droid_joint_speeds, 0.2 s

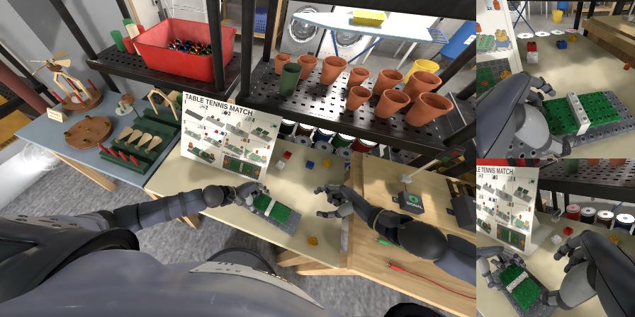R joints 7 85 -51 132 16 -9 97, 360 -192 935, -3 68 -74, 99 10 5, 34, tips 15 13 125, 15 80 126, 6 43 73, -10 40 65, -21 39 59. L joints 12 34 -59 107 26 -27 55, 374 -25 798, -15 -65 -75, -95 30 -6, 48, tips 16 -5 122, 16 -92 125, 6 -44 68, -10 -41 59, -22 -40 54. Torso joints 756. Camera 120 15 1455, 55 12 -83, 22 -98 0

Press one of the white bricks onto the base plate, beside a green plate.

[0.90, -0.34, -0.56, 0.00, 1.37, -0.45, -1.58, 0.71, 0.000, 0.007, -0.002, 0.000, -0.007, -0.002, 0.000, 0.000, 0.000, 0.000, 0.000, 0.000, 0.000, 0.000, 0.000, 0.00, 0.00, 0.01, 0.04, 0.00, -0.04, 0.01, 0.47, 0.005, 0.003, 0.001, -0.005, -0.001, -0.001, 0.000, 0.000, 0.008, 0.001, 0.005, 0.026, 0.002, 0.002, 0.010, 0.002]
